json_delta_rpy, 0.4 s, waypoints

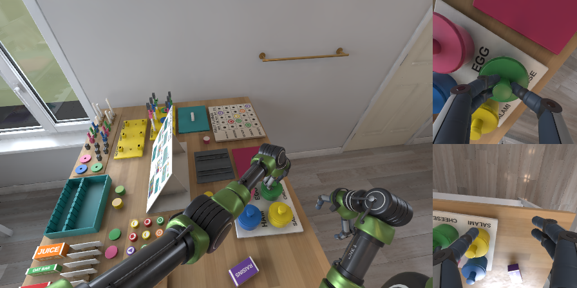R 401 -411 1008, 0 0 -100, -96 -29 0, 90, tips 0 -54 145, 12 53 146, -12 53 146. L 599 -278 941, -3 2 -100, 46 -89 -3, 16, tips 0 16 143, 12 -16 146, -12 -18 146. Base. Camera 115 -7 1691, 70 -3 -71, -5 -100 0

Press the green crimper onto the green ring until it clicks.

{"right": {"position": {"x": 0.2, "y": 0.1, "z": -0.2}, "rotation": {"roll": -0.1, "pitch": 0.0, "yaw": 0.0}, "thumb": {"thumb_x": 0.0, "thumb_y": 0.3, "thumb_z": 0.0}, "index": {"index_x": 0.0, "index_y": -0.4, "index_z": 0.0}, "middle": {"middle_x": 0.0, "middle_y": -0.4, "middle_z": 0.0}}, "left": {"position": {"x": 0.2, "y": 0.1, "z": 1.1}, "rotation": {"roll": -0.1, "pitch": 0.0, "yaw": 0.0}, "grip": 0.27, "thumb": {"thumb_x": 0.0, "thumb_y": 10.4, "thumb_z": 0.5}, "index": {"index_x": 0.0, "index_y": -11.7, "index_z": 0.0}, "middle": {"middle_x": 0.0, "middle_y": -10.3, "middle_z": 0.0}}, "base": {"forward": 0.0, "left": -0.1, "turn_left": 0.0}}
